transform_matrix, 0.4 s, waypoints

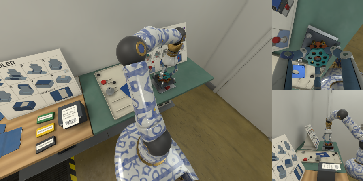R 392 -302 100, 0 1 -100, -99 12 0, 62, tips 0 -31 146, 26 15 146, -48 28 146. Base. Camera 6 118 612, 54 -27 -80, -45 -89 0
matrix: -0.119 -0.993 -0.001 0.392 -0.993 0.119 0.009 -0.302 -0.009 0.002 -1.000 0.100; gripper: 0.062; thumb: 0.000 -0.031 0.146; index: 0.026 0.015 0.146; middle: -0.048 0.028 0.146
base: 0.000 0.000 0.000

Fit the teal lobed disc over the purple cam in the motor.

matrix: -0.118 -0.993 -0.001 0.393 -0.993 0.118 0.008 -0.303 -0.008 0.002 -1.000 0.085; gripper: 0.047; thumb: 0.000 -0.026 0.145; index: 0.019 0.011 0.144; middle: -0.041 0.024 0.146
